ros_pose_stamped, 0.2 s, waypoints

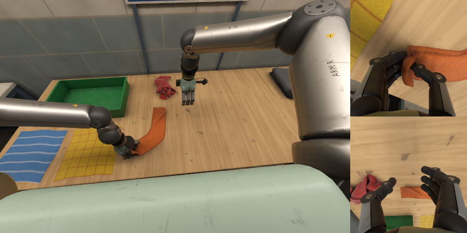R 570 -108 145, 0 -1 -100, -100 -2 0, 55, tips 0 -37 145, 23 36 147, 0 35 147, -23 36 147. L 335 209 17, 4 -4 -100, 59 -80 6, 5, tips 0 10 141, 23 -12 145, 0 -13 145, -23 -12 145. Base. Head -5 57. Camera 125 -5 650, 54 -5 -84, -9 -100 0
right_pose: {position: {x: 0.5700, y: -0.1077, z: 0.1448}, orientation: {x: 0.714, y: -0.701, z: 0.004, w: 0.002}}
right_gripper: {position: 0.0551}
right_thumb: {thumb_x: 0.0000, thumb_y: -0.0373, thumb_z: 0.1453}
right_index: {index_x: 0.0230, index_y: 0.0356, index_z: 0.1467}
right_middle: {middle_x: 0.0000, middle_y: 0.0355, middle_z: 0.1470}
right_ring: {ring_x: -0.0230, ring_y: 0.0358, ring_z: 0.1467}
left_pose: {position: {x: 0.3350, y: 0.2089, z: 0.0169}, orientation: {x: 0.949, y: 0.313, z: 0.011, w: 0.026}}
left_gripper: {position: 0.0052}
left_thumb: {thumb_x: 0.0000, thumb_y: 0.0097, thumb_z: 0.1411}
left_index: {index_x: 0.0230, index_y: -0.0121, index_z: 0.1448}
left_middle: {middle_x: 0.0000, middle_y: -0.0133, middle_z: 0.1449}
left_ring: {ring_x: -0.0230, ring_y: -0.0125, ring_z: 0.1450}
base: {forward: 0.0000, left: 0.0000, turn_left: 0.000}
head: {pan: -0.087, tilt: 0.994}

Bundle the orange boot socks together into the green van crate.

right_pose: {position: {x: 0.5698, y: -0.1074, z: 0.1448}, orientation: {x: 0.714, y: -0.701, z: 0.004, w: 0.002}}
right_gripper: {position: 0.0552}
right_thumb: {thumb_x: 0.0000, thumb_y: -0.0377, thumb_z: 0.1453}
right_index: {index_x: 0.0230, index_y: 0.0359, index_z: 0.1468}
right_middle: {middle_x: 0.0000, middle_y: 0.0351, middle_z: 0.1469}
right_ring: {ring_x: -0.0230, ring_y: 0.0352, ring_z: 0.1467}
left_pose: {position: {x: 0.3357, y: 0.2063, z: 0.0161}, orientation: {x: 0.949, y: 0.313, z: 0.012, w: 0.032}}
left_gripper: {position: 0.0000}
left_thumb: {thumb_x: 0.0000, thumb_y: 0.0057, thumb_z: 0.1401}
left_index: {index_x: 0.0230, index_y: -0.0090, index_z: 0.1442}
left_middle: {middle_x: 0.0000, middle_y: -0.0103, middle_z: 0.1442}
left_ring: {ring_x: -0.0230, ring_y: -0.0093, ring_z: 0.1442}
base: {forward: 0.0000, left: -0.0002, turn_left: 0.000}
head: {pan: -0.085, tilt: 0.994}
